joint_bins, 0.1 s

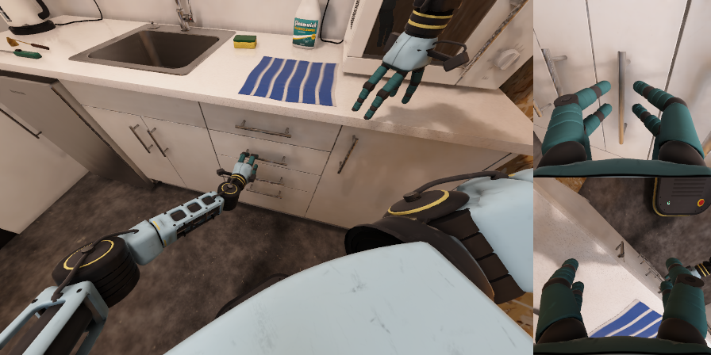R joints 23 134 -20 105 -50 88 87, 328 -479 345, 0 0 -100, 0 100 0, 112, tips 19 -66 131, 19 66 131, -19 66 131, -19 -66 131. L joints 59 -4 -100 60 -27 -26 -78, 559 -219 48, 67 -67 -31, 22 -22 95, 29, tips 19 22 131, 19 -23 131, -19 -23 131, -19 23 131. Torso joints 514. Camera 116 -38 583, 52 -29 -81, -49 -87 0

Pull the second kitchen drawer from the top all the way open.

128 128 128 128 128 128 128 255 128 128 128 128 128 128 128 128 128 128 128 128 124 118 134 109 114 137 136 40 128 128 128 128 128 128 128 128 128 128 128 128 128
